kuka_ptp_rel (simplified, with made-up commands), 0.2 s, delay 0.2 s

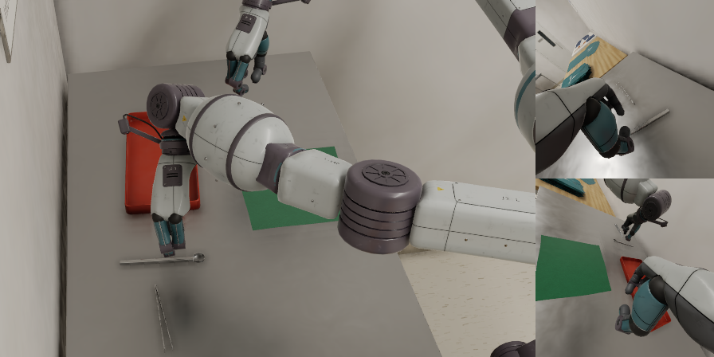R joints 15 107 19 94 133 -60 -50, 676 -524 127, 1 0 -100, 63 78 0, 14, tips 24 33 133, 26 82 135, 8 54 93. L joints 131 -9 -98 46 75 -115 133, 872 -130 53, -1 -1 -100, -11 -99 1, 14, tips 24 -33 133, 26 -82 135, 8 -54 93. Torso joints 309. Base. Camera 873 1093 1135, -11 -78 -61, -99 15 -1

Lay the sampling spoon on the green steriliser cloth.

R: PTP_REL {A1 -0.25, A2 -0.09, A3 0.05, A4 -0.26, A5 0.14, A6 -0.04, A7 -0.32}
R: GRIP(13.2)
R: SET_thumb({thumb_x 0.5, thumb_y 1.2, thumb_z -0.6})
R: SET_index({index_x -0.4, index_y 1.4, index_z -0.6})
L: PTP_REL {A1 -0.22, A2 -0.46, A3 -0.47, A4 -0.65, A5 0.14, A6 0.33, A7 -0.12}
L: GRIP(13.7)
L: SET_thumb({thumb_x 0.5, thumb_y -1.1, thumb_z -0.5})
L: SET_index({index_x -0.4, index_y -1.3, index_z -0.6})
L: SET_middle({middle_x 0.0, middle_y -1.0, middle_z 0.8})
